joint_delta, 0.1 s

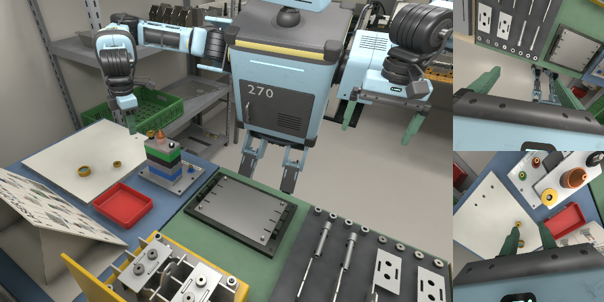R joints 134 72 -112 115 -83 88 73, 418 -376 181, 0 0 -100, 52 86 0, 39. L joints 5 133 33 118 132 -80 43, 371 290 341, 0 0 -100, 0 -100 0, 110. Torso joints 457. Base. Camera 950 191 648, -73 -31 -61, -42 91 3

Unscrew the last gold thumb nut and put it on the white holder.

R519478516521529521793500 L498500499500499502500500 T501
